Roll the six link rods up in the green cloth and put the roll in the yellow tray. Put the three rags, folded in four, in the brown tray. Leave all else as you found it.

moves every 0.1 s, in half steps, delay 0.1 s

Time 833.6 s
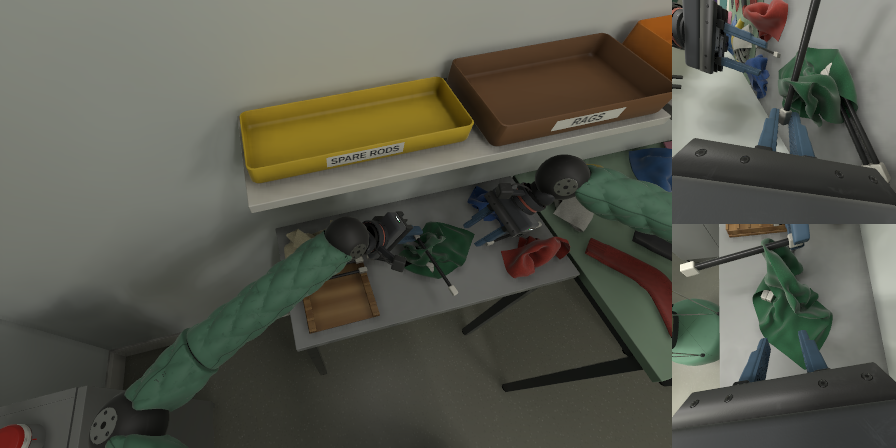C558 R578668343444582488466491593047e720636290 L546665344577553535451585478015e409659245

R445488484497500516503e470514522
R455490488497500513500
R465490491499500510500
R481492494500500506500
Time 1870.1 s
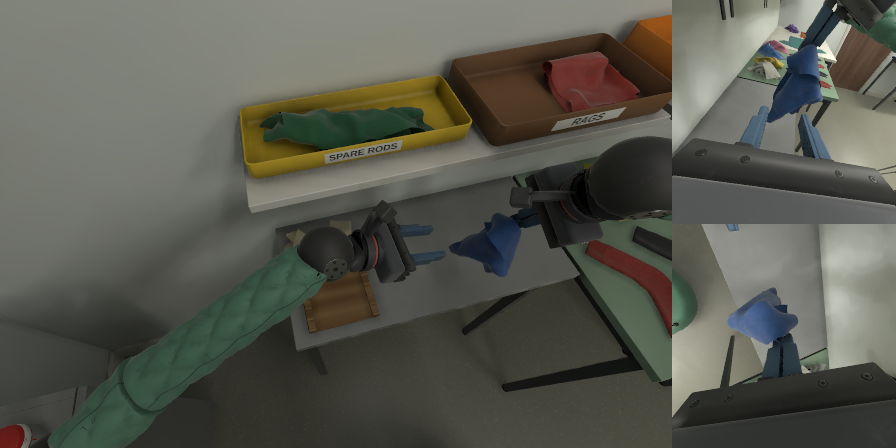C558 R579621324492594534478465591002e705596301 L546629319591532525526502404043e399642232

L506492500501500498497
hold
R500498497
hold
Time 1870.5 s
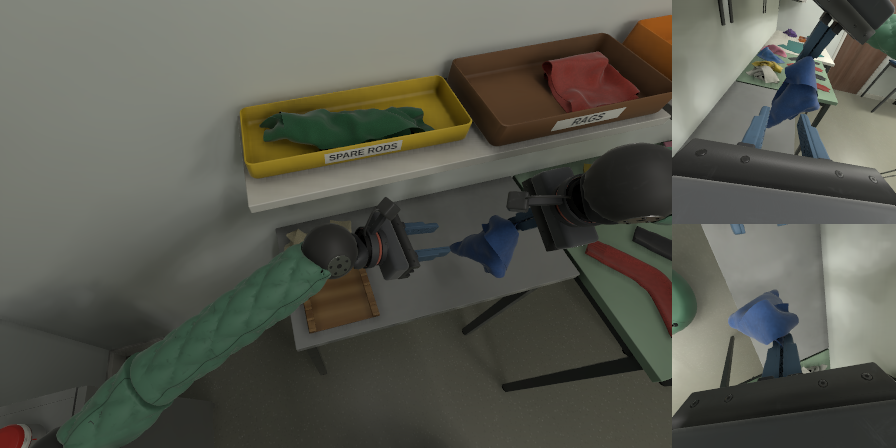C558 R578622323492594534478465591002e705597301 L547628320592531526526502404040e400643232

hold
hold
L500498497
hold
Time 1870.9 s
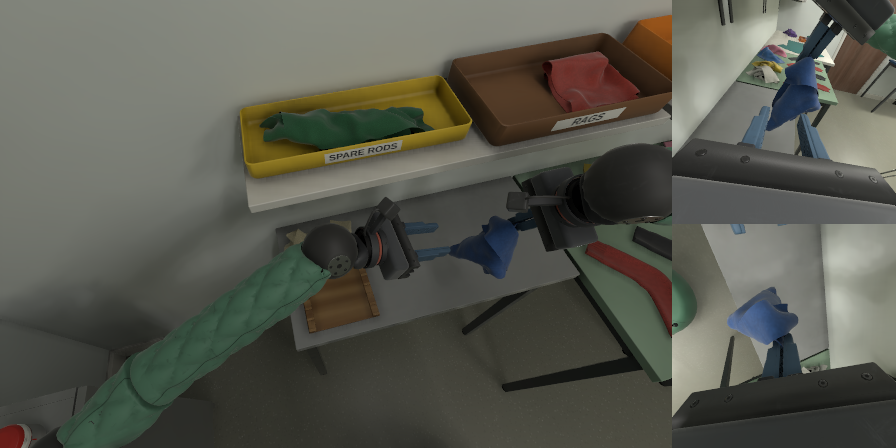C558 R579622323492594534478465591002e705597301 L547628320592531526526502404040e400643232

L500498497
L500498497
hold
hold
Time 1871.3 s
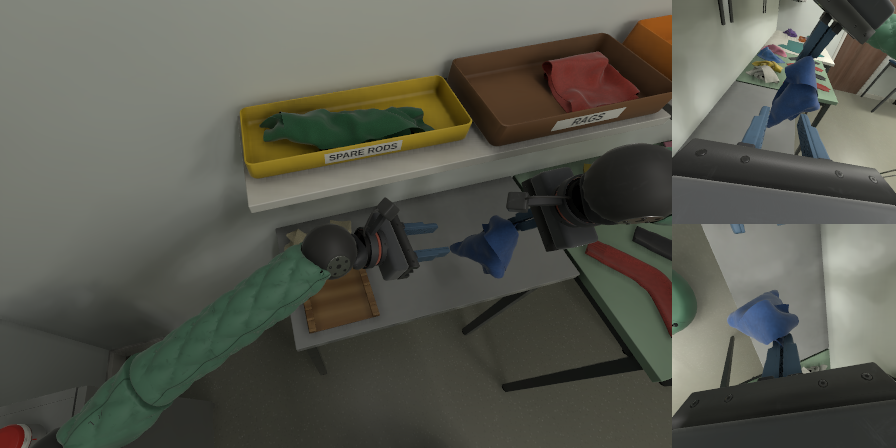C558 R578622323492594534478465591002e705597301 L547628320592531526526502404040e400643232

hold
hold
hold
hold
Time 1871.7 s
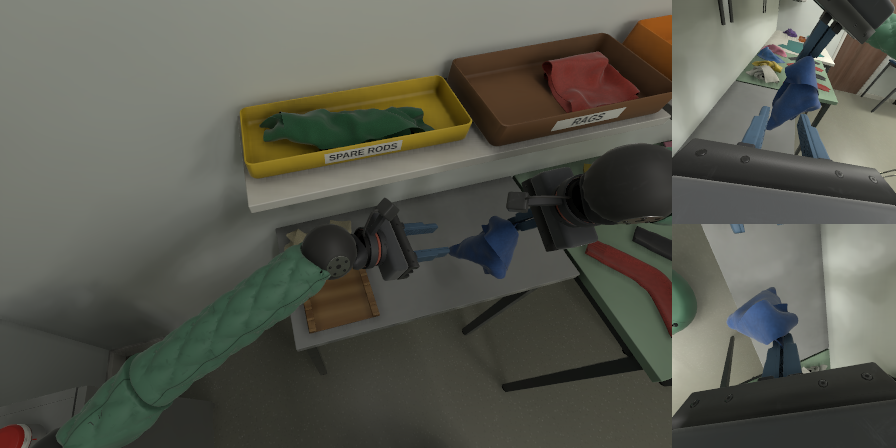C558 R578622323492594534478465591002e705597301 L547628320592531526526502404040e400643232

hold
hold
hold
hold
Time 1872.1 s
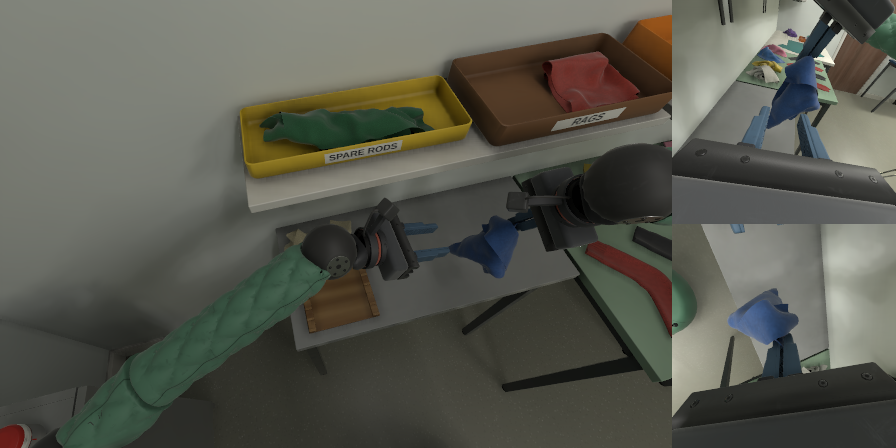C558 R578622323492594534478465591002e705597301 L547628320592531526526502404040e400643232

hold
hold
hold
hold
hold
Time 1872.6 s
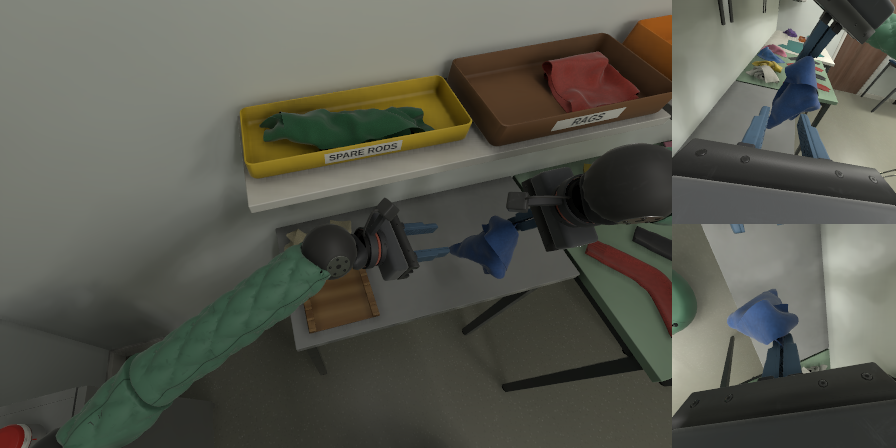C558 R578622323492594534478465591002e705597301 L547628320592531526526502404040e400643232

hold
hold
L503498500508502499500
R500498497 L507498501516504500497
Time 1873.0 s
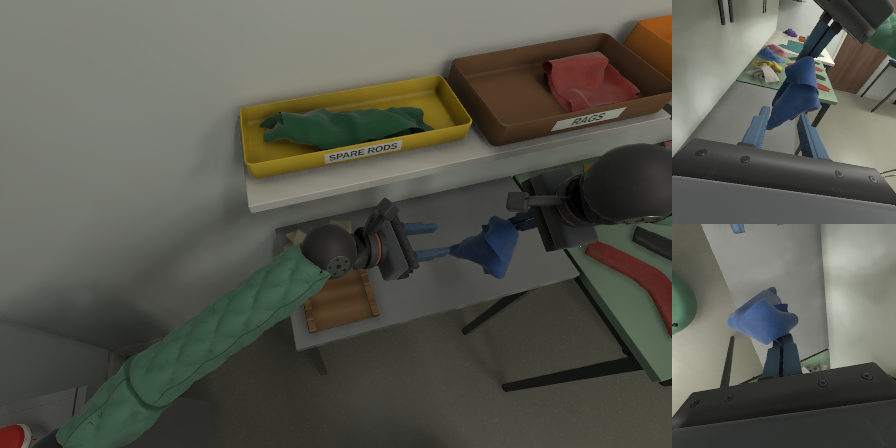C558 R578622323492594534478465591002e705597301 L547628320592531526526503403040e400643232

R500500497 L511498502521506500500e512522508
R500502497 L513500503524506500500
R501502498 L515500505528506501500
R501504498 L515500505531508503500
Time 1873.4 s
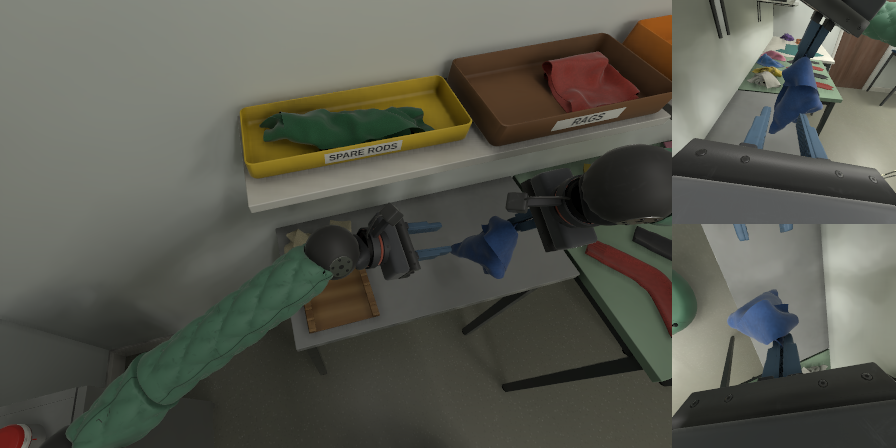C558 R578623323492594534478465591002e705596301 L549628321593527526522516404037e401646233

R500502500 L516498506534508503500
R500502497 L517500504536508502497
R500502497 L517500504536508502500e524542512
R500504497 L517500504536510502500e525540514
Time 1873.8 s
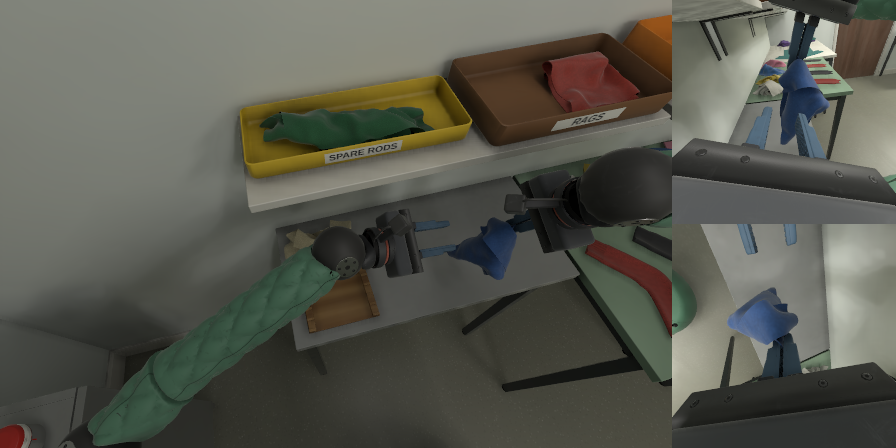C558 R578624323492594534478465591002e706597301 L553629322594522527516541410034e406654235

R501504498 L519500506536510502500e525542514
R501504498 L519500506537508500500
R500502497 L517498504537508500500
R500502497 L516498503534508500497
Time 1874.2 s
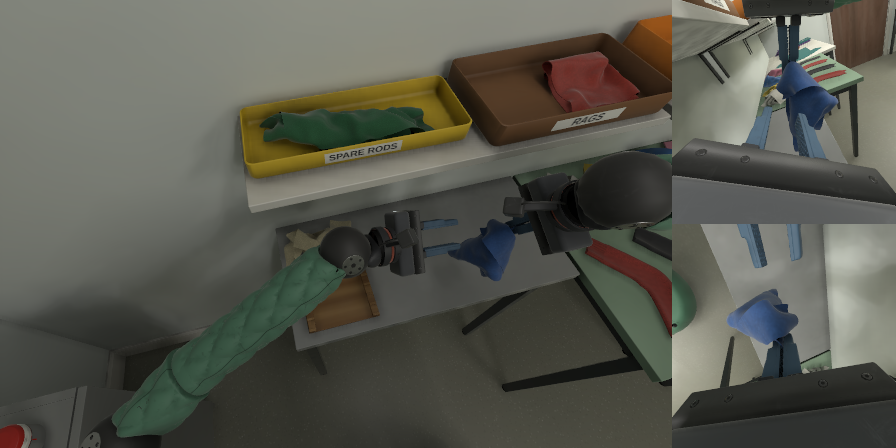C558 R579625323492594534478465591002e706598301 L556630324595517525510561421034e409660237

R500502497 L515498505531508501500
R500502497 L516500503530508502496
R498502499 L511500502527506502500e522528508
L510498501523506501500e522526508
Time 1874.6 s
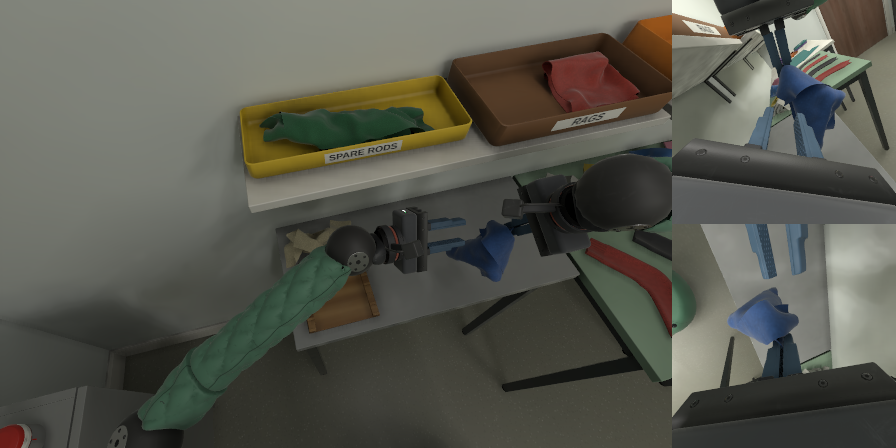C558 R579626323492594534478465591002e706599301 L559630325597512523505578437030e415668239

R500500497 L507498501518504500500
L508498499516504500500
hold
hold
